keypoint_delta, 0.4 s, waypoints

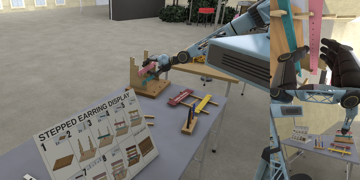R 100 512 1405, -79 43 45, -36 -90 24, 36, tips 0 -31 175, 30 28 178, 0 28 178, -30 29 178. Base. Camera 662, 1 44 90, 100 -1 0

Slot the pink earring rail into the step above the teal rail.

R498476502529535482509538492t500500500i500502500m500500500r500500500 B500500500
